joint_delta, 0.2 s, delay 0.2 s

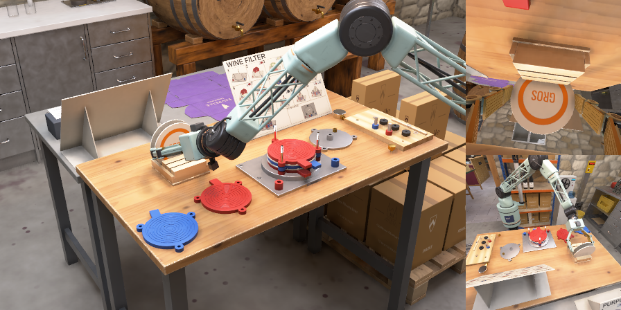R joints -44 54 85 -107 42 136, 972 618 67, 90 -2 -44, 2 100 0, 158. Torso joints 40. Camera -432 1355 899, 72 -49 -48, -57 -82 -2

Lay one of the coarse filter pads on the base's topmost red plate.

R500479499524494468494
